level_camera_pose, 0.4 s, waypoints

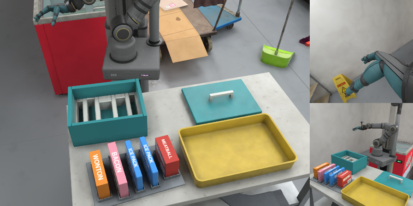R -475 725 1230, -48 39 -78, -85 3 53, 81, tips 13 -10 103, 18 89 104, 3 90 105. Base. Camera 1072, 0 71 71, 100 0 0
R381681558452539422415503553081t500500500i500500500m500500500 B500500500

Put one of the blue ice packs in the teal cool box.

R384683553452540422415503553075t500507501i500493501m500493500 B500499500
